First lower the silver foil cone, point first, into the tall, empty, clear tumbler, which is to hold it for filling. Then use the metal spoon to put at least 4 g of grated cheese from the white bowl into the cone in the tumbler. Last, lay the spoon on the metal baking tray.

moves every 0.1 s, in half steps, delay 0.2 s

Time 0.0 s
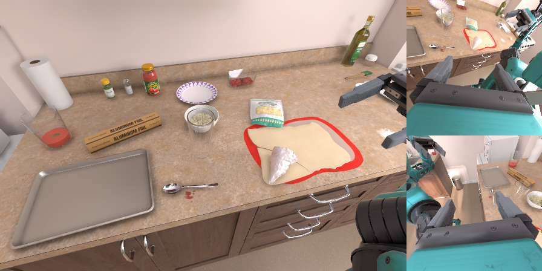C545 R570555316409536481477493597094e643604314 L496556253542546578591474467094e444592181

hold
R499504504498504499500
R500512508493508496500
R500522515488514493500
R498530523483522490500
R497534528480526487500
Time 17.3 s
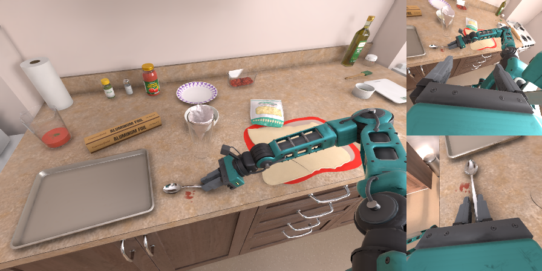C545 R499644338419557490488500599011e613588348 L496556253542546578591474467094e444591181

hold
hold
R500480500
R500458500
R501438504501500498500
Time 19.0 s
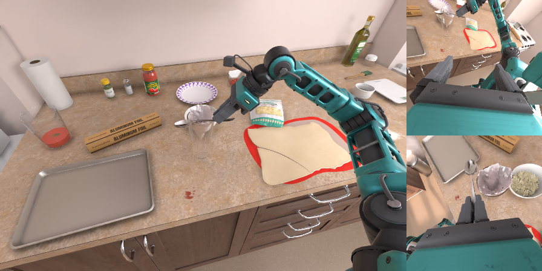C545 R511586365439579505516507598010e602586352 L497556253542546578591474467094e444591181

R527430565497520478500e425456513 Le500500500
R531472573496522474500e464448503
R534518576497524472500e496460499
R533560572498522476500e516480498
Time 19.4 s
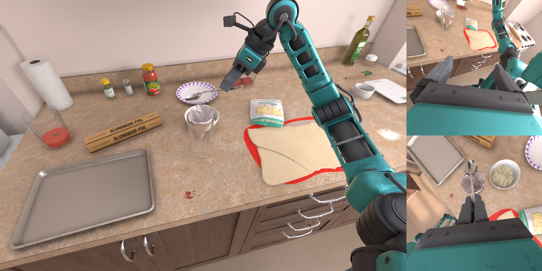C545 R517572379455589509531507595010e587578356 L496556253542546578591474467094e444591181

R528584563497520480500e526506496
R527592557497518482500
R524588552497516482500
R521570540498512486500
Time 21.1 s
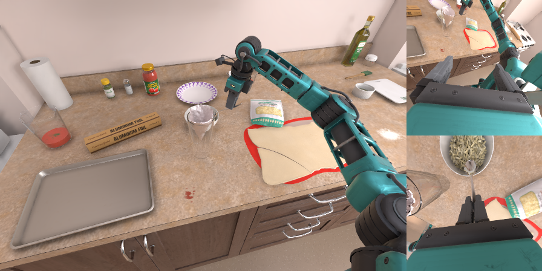C545 R525610400486599508552500585010e588583356 L497556253542546578591474467094e443592181

R482538511
R482536511504500507500
R484534510510500516500
R484534510514502523500
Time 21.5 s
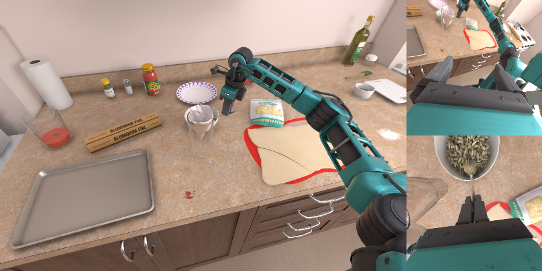C545 R521618402485598509552500585010e587585356 L496556253542546578591474467094e443592181

R482532511518502529500
R482524511518500530500
R486516510519500532500
R491510506519500532500
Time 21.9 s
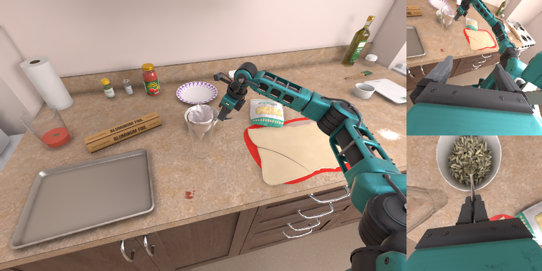C545 R517625404466592521553500585010e597588354 L496556253542546578591474467094e443592181

R497506503518500530500
R500504500520500530500
R503504497521500532500
R507502496519498532500
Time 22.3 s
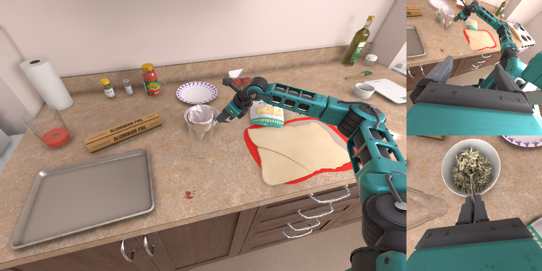C545 R516627405446577534553499585010e610585350 L496556253542546578591474467094e443592181

R507498496518498530500
R509486494515500527500
R512472491514500521500
R514464490510500514500
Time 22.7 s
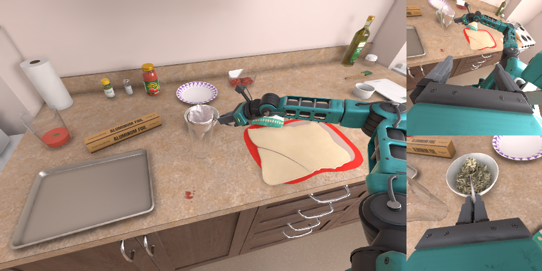C545 R519625403429556544553500585010e619580345 L496556253542546578591474467094e443592181

R512466491504500509500
R505478497
hold
hold
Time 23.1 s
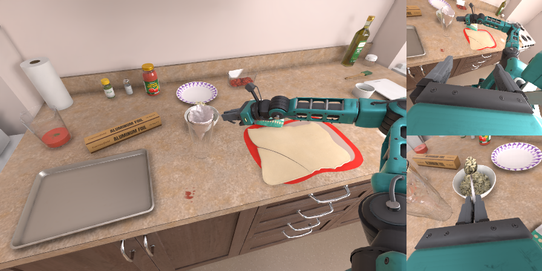C545 R521619402426550545553500585010e624576341 L497556253542546578591474467094e443592181

hold
hold
hold
R501480496
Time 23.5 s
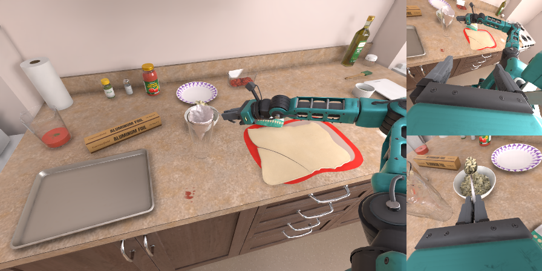C545 R521620402426550545553500585010e624576341 L496556253542546578591474467094e443592181

R502458491
R503438487
R502426483500498500500
R502422477
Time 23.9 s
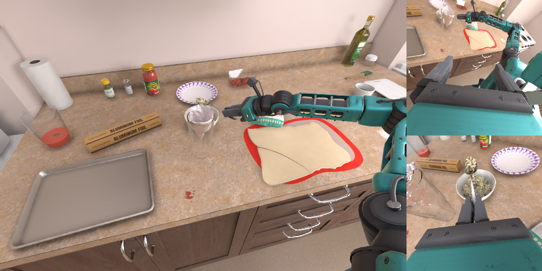C545 R521611400427550546553500585010e625574340 L496556253542546578591474467094e443592181

R502424467500498500500
R503434454500498498500
R506444443497496495500
R507460430496496493500
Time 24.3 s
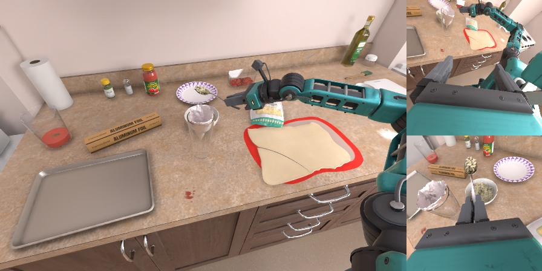C545 R522594391427552544551500586010e629572337 L496556253542546578591474467094e443592181

R507472422496496493500
R508480419496496493500e514494484
R506484420494494491500e510502491
R506482426491496488500e499504502
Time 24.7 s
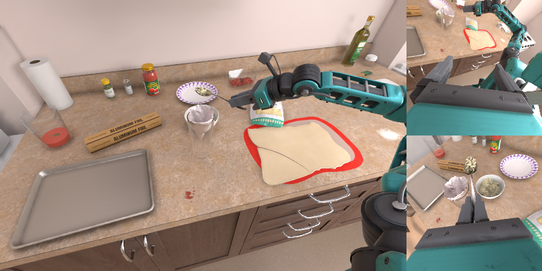C545 R523588376428557541549499587010e632570333 L496556253542546578591474467094e444591181

R503480439487498483500e477508522
R497480466481498476500
R492480492477500473500
R491482504477502473500
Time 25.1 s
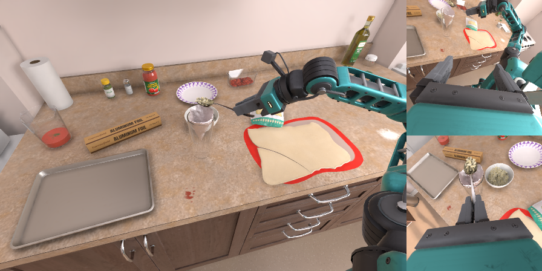C545 R524583363436570533547501588010e627572338 L497556253542546578591474467094e444591181

R493482506477502473500
R493480504477504473500e371534553
R489480505475506475500e393502533
R487480505474510480500e424476517 Le500500500
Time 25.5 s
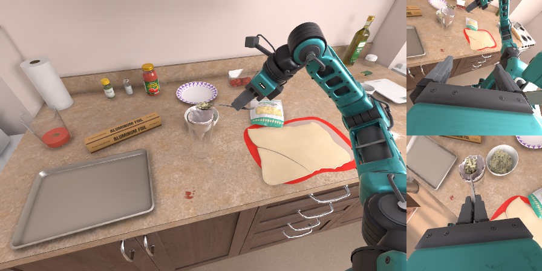C545 R523579364453586519550508586010e601584353 L496556253542546578591474467094e444591181

R484482504471512483500e458454506 Le500500502
R483482506471514485500e473440501
R484482508472516487500e481440497
R485482506472516488500e482446494
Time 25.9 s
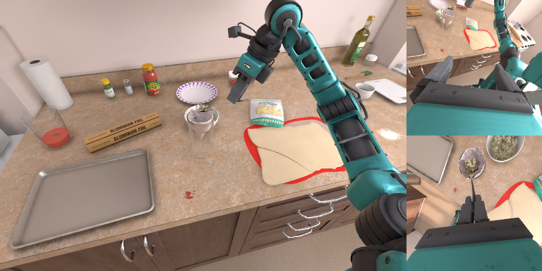C545 R519574365469595500560519577010e589575355 L496556253542546578591474467094e444592181

R487484505473518490500e484452494
R489488505474522496500e494464493
R493492504476526502500e503480495
R495496503478528503500
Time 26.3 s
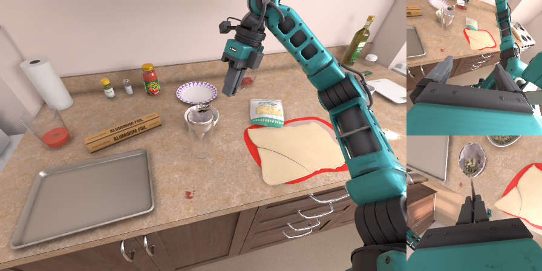C545 R517571366473595484572531562010e586564354 L496556253542546578591474467094e444592181

R492496502478528503500
R492494502478528503500
R492494502478528503500
R492496502476528504500
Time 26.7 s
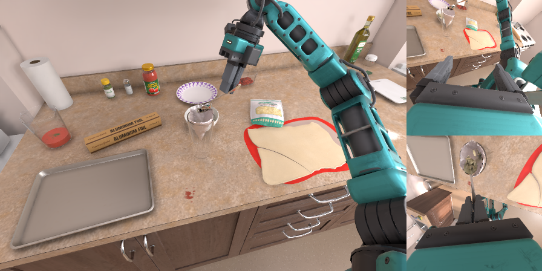C545 R515570367466591475583542538010e586564354 L496556253542546578591474467094e444592181

R493496504476528504500
R493494504478526503500
R495494503478526503500
R494494501482520503500
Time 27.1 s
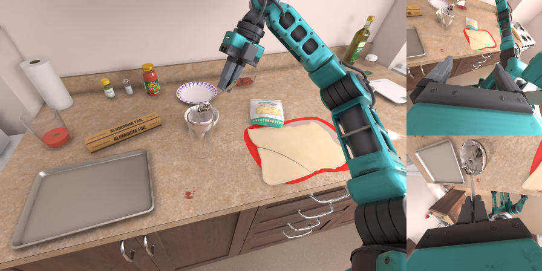C545 R513569367457584467587548512010e587565354 L496556253542546578591474467094e444592181

R496496501488514501500
R496498501
hold
R500500500
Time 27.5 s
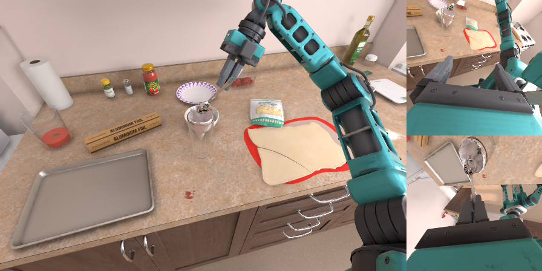C545 R513568368454581465587550501010e588566354 L496556253542546578591474467094e444592181

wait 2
R504492499504496499500
R507482496508488500500
R509470494514480498500
R514466497518476497500
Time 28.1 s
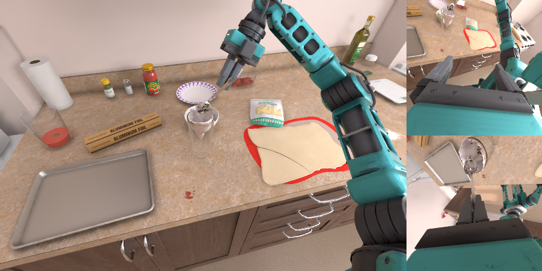C545 R513567367455583466587549506010e587565354 L496556253542546578591474467094e444592181

R514476507522474497500e482470494
R514490521524472496500e491464490
R515506535523472494500e499466488
R515520544523474494500e498478492
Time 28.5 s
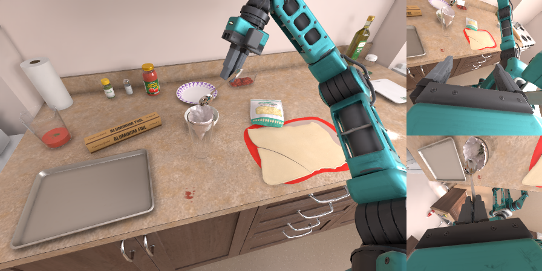C545 R516561368463588470585545527010e584558352 L496556253542546578591474467094e444592181

R514536548523476494500e500496498
R514548548525476494500
R514562548525474494500
R514570548525474494500
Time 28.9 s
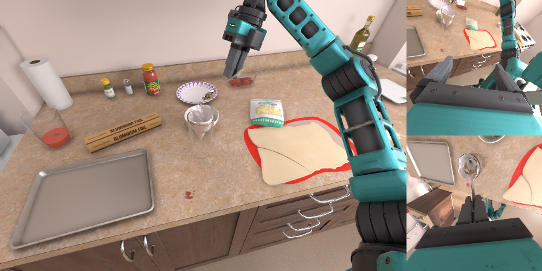C545 R519567378473594480579534551010e584557352 L496556253542546578591474467094e444592181

R515578550525474494500
R514580548523474494500
R512580548523474494500
R512580547523476494500
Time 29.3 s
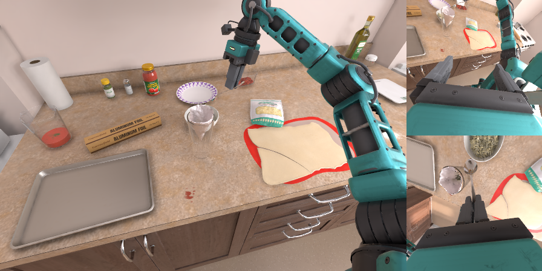C545 R523584389480598494568518571010e587563353 L496556253542546578591474467094e444592181

R510572539519480493500
R508562531515484494500
R503552520
R500546508503496497500
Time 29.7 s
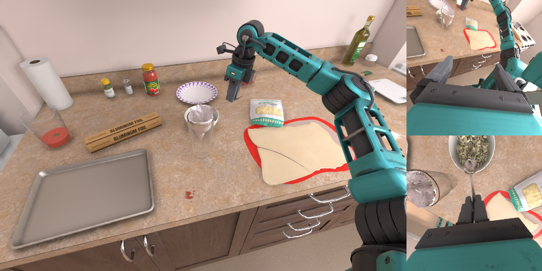C545 R525602399486599507554502584010e591569354 L496556253542546578591474467094e444592181

R497542503499498496500
R495540503
R489538507
R484536510500500502500
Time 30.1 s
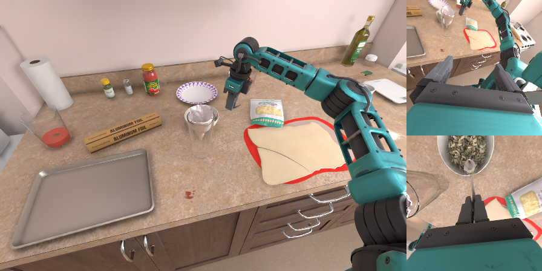C545 R525612401488599507552500585010e590572355 L496556253542546578591474467094e444592181

R482536511506500509500e502504501
R482534511510500516500
R484532510514500523500
R484532510518500529500
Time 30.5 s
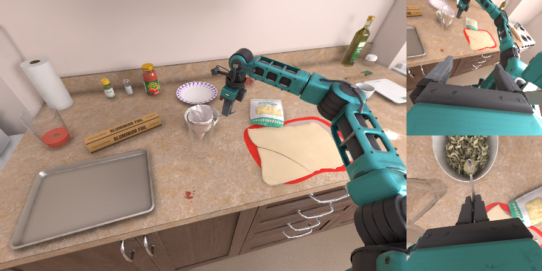C545 R521620403481598511552500585010e591573355 L496556253542546578591474467094e444592181

R484524510518502530500
R485516508518500530500
R491510504519500532500
R497508503519500532500
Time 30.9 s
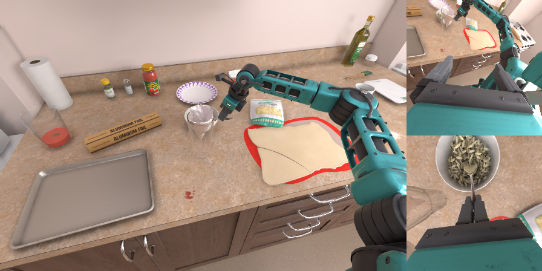C545 R518625405463590523553500585010e602578353 L496556253542546578591474467094e444592181

R502506500518500530500
R503504497518500530500
R505502497518500530500
R507498496518500530500
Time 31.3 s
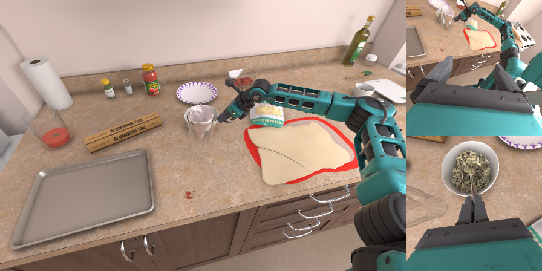C545 R517627405441572536553500585010e613582348 L496556253542546578591474467094e444592181

R511486493517500527500
R514474490514498521500
R514466490508498515500
R511464493504500509500
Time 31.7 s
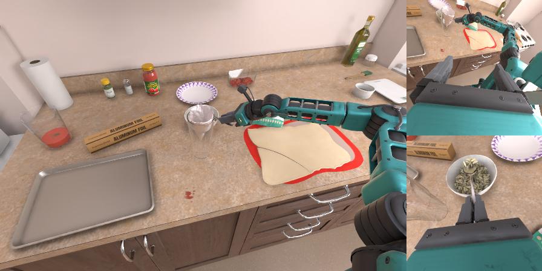C545 R520624403428554544552500585010e622584343 L496556253542546578591474467094e444592181

R505478497
R502492500
hold
hold
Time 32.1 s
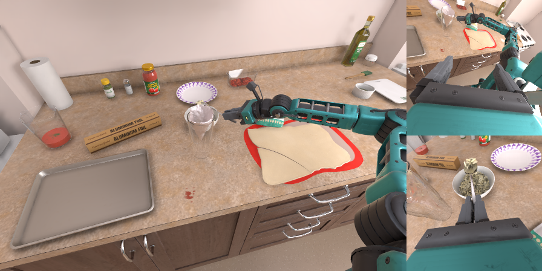C545 R522619403426550545552500585010e625584340 L496556253542546578591474467094e444592181

hold
hold
R501482496
R500460492
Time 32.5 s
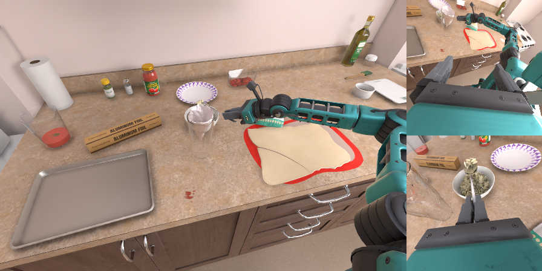C545 R522619403426550545552500585010e625584340 L496556253542546578591474467094e444592181

R501438487
R502424483
R502422475500498500500e503506495
R502424467e503508497
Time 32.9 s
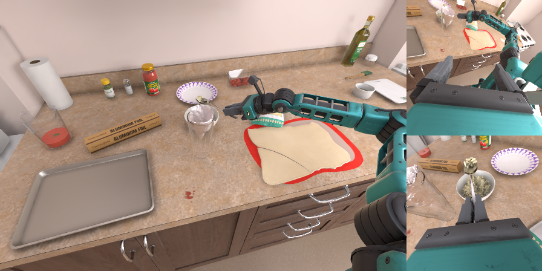C545 R522607400426550545552500585010e627584339 L496556253542546578591474467094e444592181

R503434454500498498500e501504498
R506448441499496494500
R505460431496496493500
R505472422494496493500
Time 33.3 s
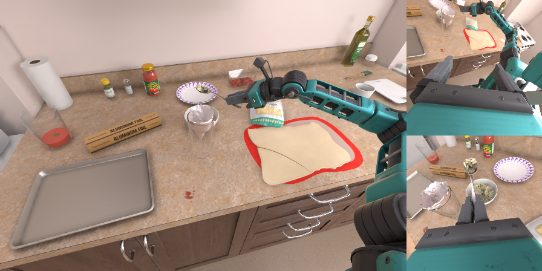C545 R523592390427553543551500586010e628585338 L496556253542546578591474467094e444592181

R506480420496496493500
R506482420496494491500
R504482425491496488500
R500480436487496483500
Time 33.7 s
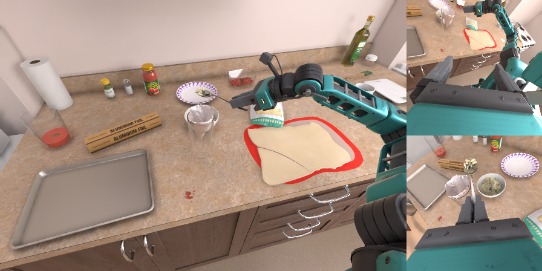C545 R524587372429559539548500588010e629585337 L496556253542546578591474467094e444592181

R497480464482498478500
R493480489479500472500
R492480502476502471500
R493478504477502473500
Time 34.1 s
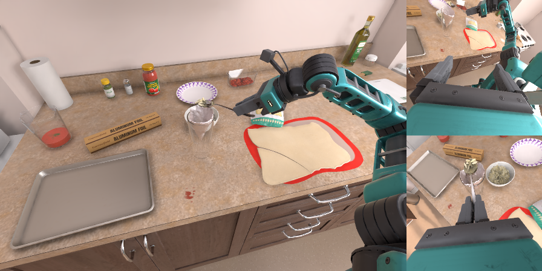C545 R524583363438572531547503588010e619580344 L497556253542546578591474467094e444592181

R493478504477504475500
R493480504477506475500e438466522
R489482505474510480500e444466516
R485482506473512484500e445468512
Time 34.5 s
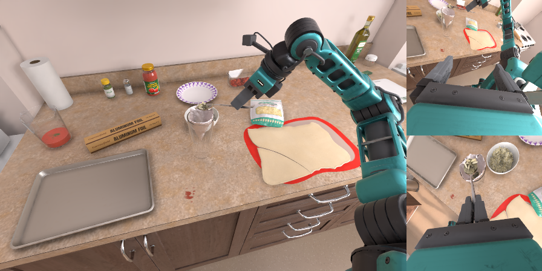C545 R522578364458589515551510585010e604573351 L496556253542546578591474467094e444591181

R485482508471514485500
R485482508471516485500
R485484506472516487500
R485484506473518490500
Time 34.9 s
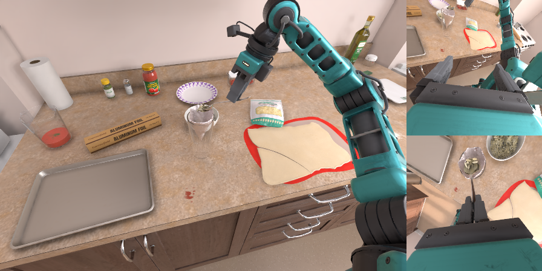C545 R519574365470595498562521576010e592567354 L496556253542546578591474467094e444592181

R489488505474522496500
R492494502475526500500
R492496502478528503500
R493494504478528503500
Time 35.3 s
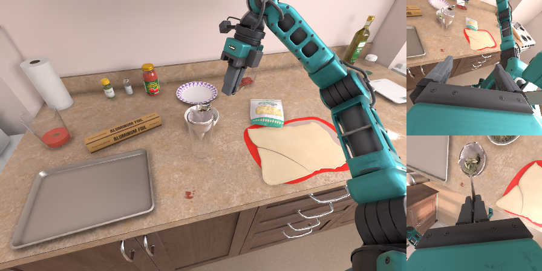C545 R517571366473595483574532559010e586564354 L496556253542546578591474467094e444592181

R493494504476528504500
R492496502476528504500
R494496501478528503500
R492494502478528503500
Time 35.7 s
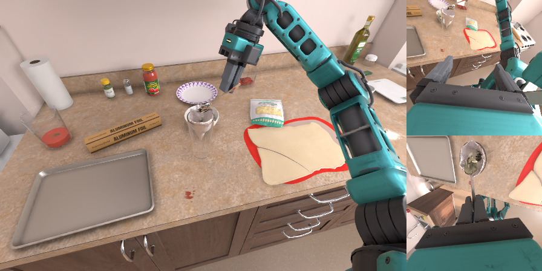C545 R515570367465590473583543535010e586565354 L496556253542546578591474467094e444592181

R493492504478528503500
R493494504478526503500
R494496501482520503500
R497498503488514503500
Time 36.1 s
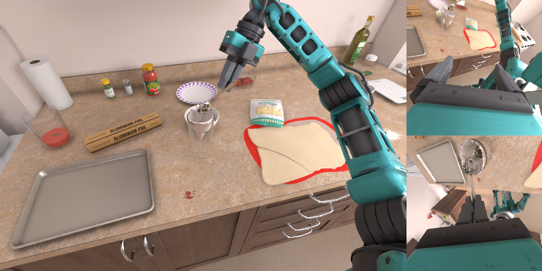C545 R513569367457584466587549509010e587566354 L496556253542546578591474467094e444592181

R499498502
R500498500500502500500
hold
hold
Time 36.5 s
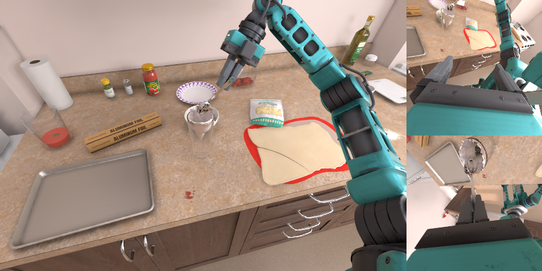C545 R513568368453581465587550500010e588567354 L496556253542546578591474467094e444592181

R502492500504494499500
R505484497508488500500
R509472494514482498500
R508468492518476497500
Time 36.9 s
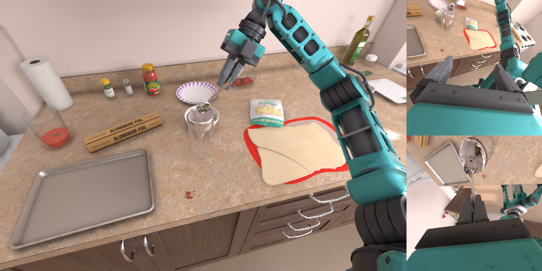C545 R513567368455582466587549504010e587566354 L496556253542546578591474467094e444592181

R488486486523474500500
R465514482526478506500
R443540479529484509500
R430556475530486511500e499516504
